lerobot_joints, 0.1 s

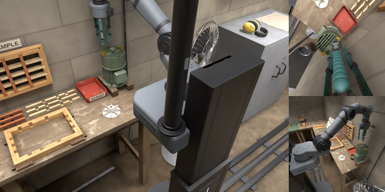R joints 22 -33 48 55 -28 92 168, 670 23 330, 0 -1 -100, 9 100 -1, 44. Torso joints 901. Base. Camera -424 538 915, 63 -45 -64, -58 -81 1
{"j1.pos": 22.4, "j2.pos": -32.7, "j3.pos": 48.1, "j4.pos": 55.2, "j5.pos": -27.5, "j6.pos": 91.5, "j7.pos": 168.3, "grip.pos": 34, "t1.pos": 901.0, "forward.pos": 0.0, "left.pos": 0.0, "turn_left.pos": 0.0}

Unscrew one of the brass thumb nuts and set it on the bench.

{"j1.pos": 23.4, "j2.pos": -34.4, "j3.pos": 49.4, "j4.pos": 56.8, "j5.pos": -26.0, "j6.pos": 87.7, "j7.pos": 168.0, "grip.pos": 29, "t1.pos": 901.0, "forward.pos": 0.0, "left.pos": 0.0, "turn_left.pos": 0.0}
